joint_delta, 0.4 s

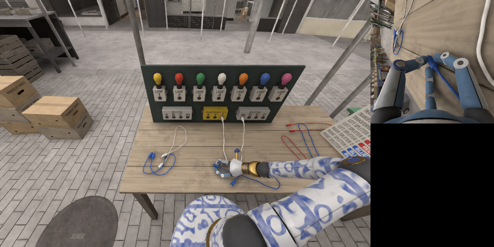R joints 73 64 35 123 41 31 27, 417 -35 12, 36 75 -55, -25 -49 -83, 20, tips 0 -18 147, 17 1 146, -19 2 146. Torso joints 568. Base. Head 0 46. Camera 19 151 774, 70 0 -72, 0 -100 0

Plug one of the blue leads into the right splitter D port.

R499509500496500497496480t500501500i494506501m509504501 B500500500
